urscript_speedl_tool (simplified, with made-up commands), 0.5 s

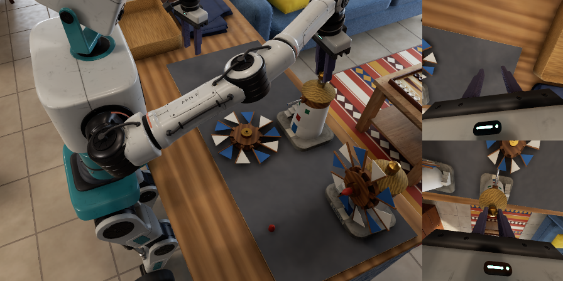R 328 671 759, 19 98 8, -39 0 92, 27. L -75 791 1045, 0 100 0, -68 0 74, 50. Base. Camera 1770, -1 79 61, 100 1 0

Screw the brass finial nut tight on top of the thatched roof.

right: speedl(in_tool([0.001, -0.001, 0.033, 0.00, 0.00, 0.02]), a=5)
right: rq_move(207)
left: speedl(in_tool([0.000, 0.000, 0.000, 0.00, 0.00, 0.00]), a=5)
left: rq_move(155)
set_base([0.000, 0.000, 0.000])
